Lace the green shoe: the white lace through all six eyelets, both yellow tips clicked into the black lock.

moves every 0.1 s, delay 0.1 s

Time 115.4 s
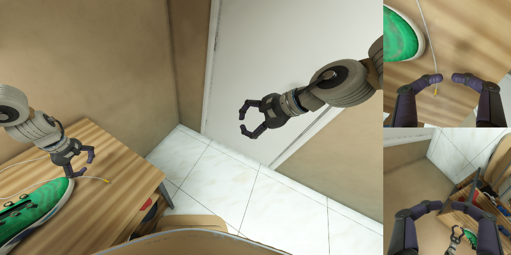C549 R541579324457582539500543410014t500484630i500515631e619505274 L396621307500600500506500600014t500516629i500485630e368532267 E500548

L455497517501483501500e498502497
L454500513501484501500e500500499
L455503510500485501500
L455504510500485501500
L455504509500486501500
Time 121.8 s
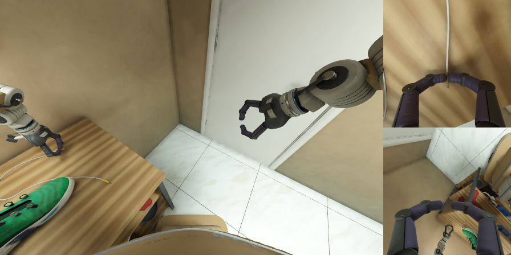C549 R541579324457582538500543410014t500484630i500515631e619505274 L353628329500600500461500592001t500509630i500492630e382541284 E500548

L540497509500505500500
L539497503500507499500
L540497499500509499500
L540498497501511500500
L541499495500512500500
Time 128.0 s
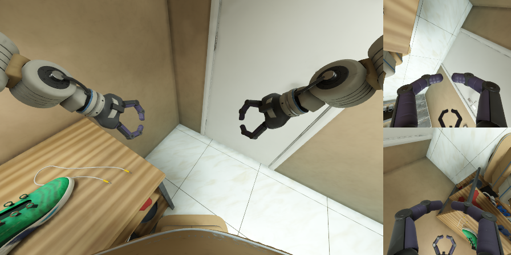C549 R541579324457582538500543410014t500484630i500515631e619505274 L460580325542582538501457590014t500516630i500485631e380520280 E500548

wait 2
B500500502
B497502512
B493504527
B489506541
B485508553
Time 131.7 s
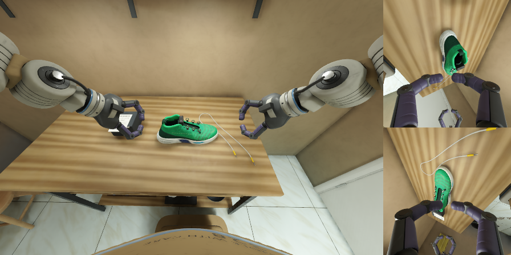C549 R541579324457582538500543410014t500484630i500515631e619505274 L460580325542582539500458591015t500516630i500485631e380520279 E500548

L514503506494481497500
L519505509493473496500t500505500
L524506512492466494500
L527508514492461492500
L528508515494458490500e559484521
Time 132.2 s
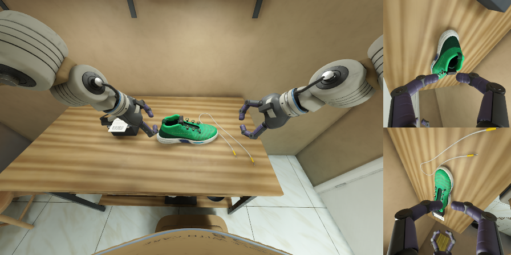C549 R541579324457582538500543410014t500484630i500515631e618505274 L469583330529585545454471584031t500524630i500476631e394516290 E500548

L528508514496458490500e563478513
L527507514498459489500e565482507
L527507514500459488500e563489503
L524507513501462488500e557498501
L520506511502468490500e550500497
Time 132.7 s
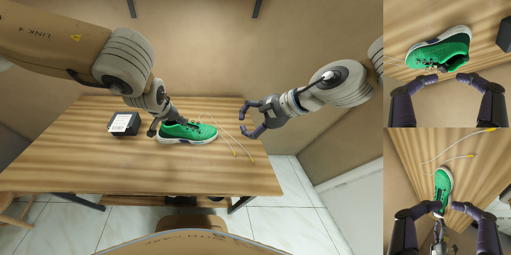C549 R541579324457582538500543410014t500484630i500515631e618505274 L484588339507584554404490527032t500524630i500476631e428508296 E500548

L513504508502478493500e536501496
L508501505503486495500
L503500501502493497500
hold
hold
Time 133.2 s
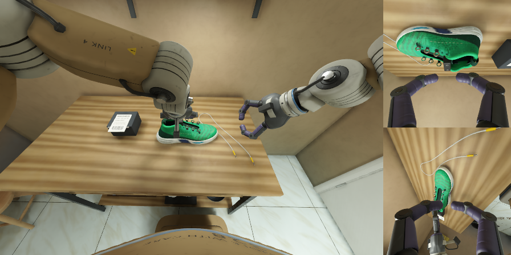C549 R541579324457582538500543410014t500484630i500515631e618505274 L489590343498582557400500496032t500524630i500476631e444508295 E500548

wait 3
L498499498
hold
L498498499
hold
hold
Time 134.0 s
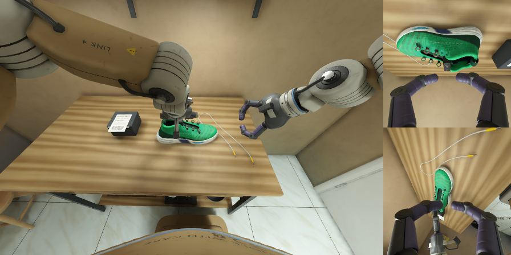C549 R541579324457582538500543410014t500484630i500515631e618505274 L489590343498582557400500496032t500524630i500476631e444508295 E500548

L499502501
L499506503
L499511507
L498514510
L498514510
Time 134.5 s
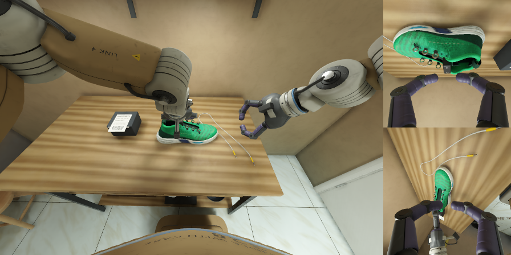C549 R541579324457582538500543410014t500484630i500515631e618505274 L489594346498582557400500496032t500524630i500476631e444511296 E500548

L499513509
L499512508
L499510507
L498507505
L499504502
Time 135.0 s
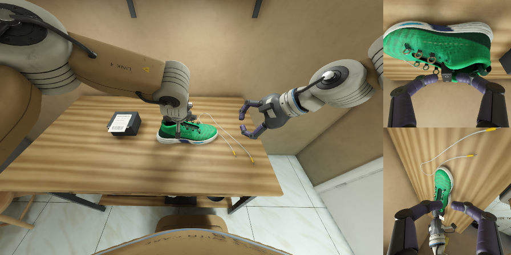C549 R541579324457582538500543410014t500484630i500515631e618505274 L488602351498582557400500496032t500524630i500476631e445517298 E500548

L499501500
hold
hold
Lt500494500i500505500
hold
Li500505500
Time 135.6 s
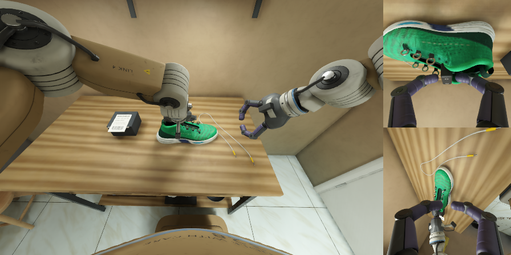C549 R541579324457582538500543410014t500484630i500515631e618505274 L488602351498582557400500496027t500521630i500478631e445518299 E500548

Lt500497500i500505500
Li500505500
Lt500498500i500505500
Lt500497500i500501500
Lt500497500
Lt500498498i500506497
Lt500496496i500512493
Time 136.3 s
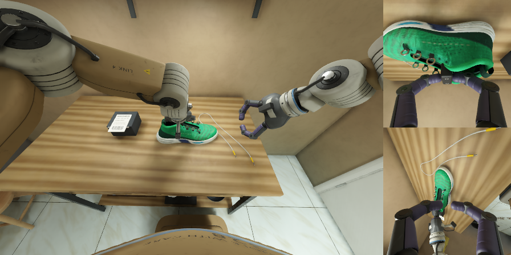C549 R541579324457582538500543410014t500484630i500515631e618505274 L488602351498582557400500496016t500516630i500483631e445518299 E500548

Lt500493495i500517491
Li500515492
Lt500491496i500515493
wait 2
Li500515492
hold
L499498499
L499496499
L499494499499501500500
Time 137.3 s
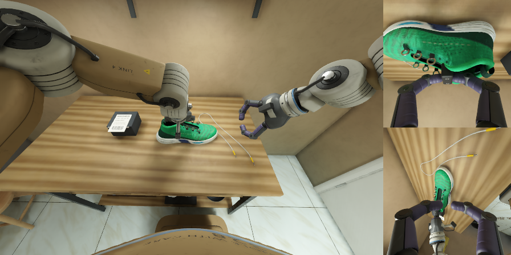C549 R541579324457582538500543410014t500484630i500515631e618505274 L488602351498582557400500496013t500516630i500486630e445518299 E500548

L500491498499503500500
L501490497498506501500
L502491497496511502500
L502492496494516502500
L504494495493521502500
